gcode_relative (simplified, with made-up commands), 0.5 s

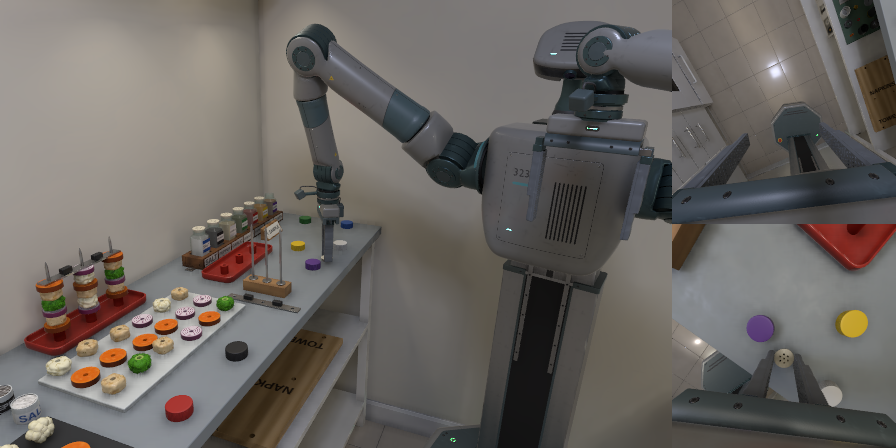R 131 -582 18, 0 0 -100, -69 -72 0, 35. L 349 94 329, 0 0 -100, 0 -100 0, 128. Base. Camera 1161 207 563, -76 -56 -32, -60 80 2

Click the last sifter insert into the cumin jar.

T1 G91 G1 X-30.1 Y-74.0 Z53.0 A0.0 B-0.2 C-1.0 S30.9
T2 G91 G1 X-0.4 Y0.3 Z0.1
